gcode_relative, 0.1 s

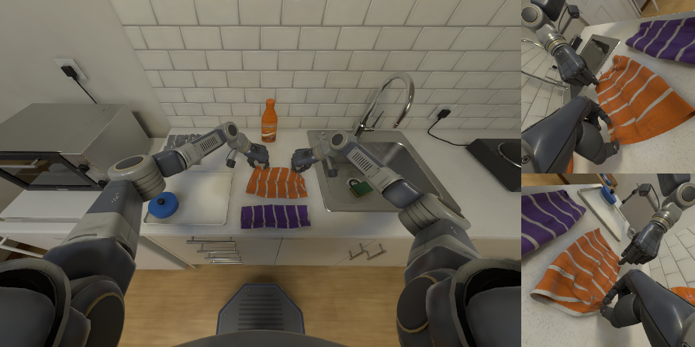R 596 -166 945, 22 -2 -98, 11 99 1, 0, tips 15 39 124, 17 54 125, 7 45 63, -10 43 56, -22 42 50. L 620 4 945, 22 -2 -98, 10 99 0, 20, tips 15 -22 124, 15 -71 126, 7 -44 72, -10 -39 63, -22 -39 59. Base. Head 0 52. Camera 111 -1 1540, 62 0 -79, 0 -100 0

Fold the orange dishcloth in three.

T1 G91 G1 X0.4 Y0.9 Z-2.4
T2 G91 G1 X0.6 Y0.4 Z-2.2 A0.0 B0.0 C0.0 S21.9
